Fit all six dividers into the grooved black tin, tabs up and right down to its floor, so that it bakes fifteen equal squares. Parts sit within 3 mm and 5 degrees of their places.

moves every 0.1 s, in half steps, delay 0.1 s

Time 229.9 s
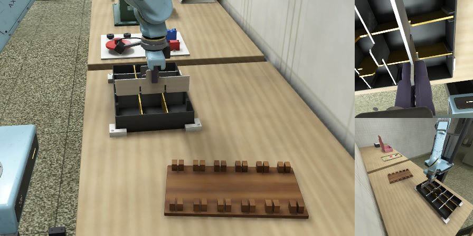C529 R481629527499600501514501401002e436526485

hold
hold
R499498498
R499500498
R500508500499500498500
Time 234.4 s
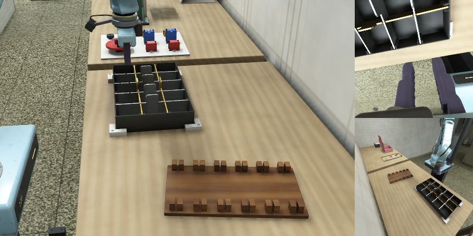C529 R464611527500600501514501401022e420512478

hold
hold
hold
hold
hold
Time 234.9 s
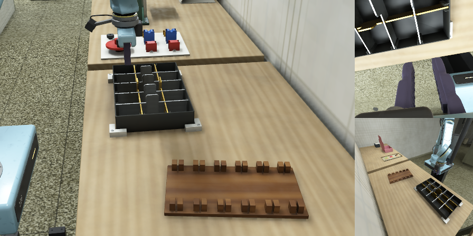C529 R464611527500600501514501401022e420512478

done
